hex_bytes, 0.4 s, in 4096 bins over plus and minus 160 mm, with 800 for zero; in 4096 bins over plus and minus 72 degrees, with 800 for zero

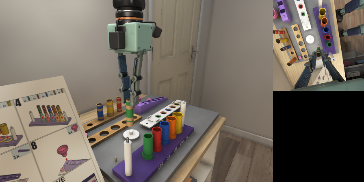R -19 146 391, -2 100 2, 75 3 -66, 20. Base. Camera 345, 0 32 95, 100 1 0

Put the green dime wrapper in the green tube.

813AB78198118087FEDB6800800800
